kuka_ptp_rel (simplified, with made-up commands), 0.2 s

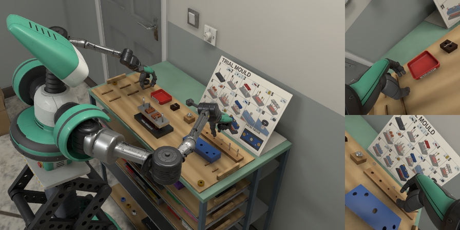R joints 88 67 -81 97 74 -54 21, 590 -299 101, 3 1 -100, 97 23 3, 9, tips 15 29 124, 16 64 125, 7 43 74, -10 40 66, -21 39 60. L joints 113 53 -117 101 64 -51 60, 589 221 68, 0 0 -100, -100 1 0, 38, tips 15 -20 125, 24 -73 125, 6 -73 125, -10 -40 66, -22 -39 59. Torso joints 240. Base. Camera -306 -1141 1121, 49 63 -61, 79 -61 0

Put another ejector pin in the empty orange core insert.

R: PTP_REL {A1 -0.90, A2 -0.44, A3 0.54, A4 -5.35, A5 -0.36, A6 0.24, A7 -0.09}
R: GRIP(9.7)
L: PTP_REL {A1 0.02, A2 0.04, A3 0.00, A4 0.06, A5 -0.02, A6 -0.01, A7 0.02}
L: GRIP(38.1)
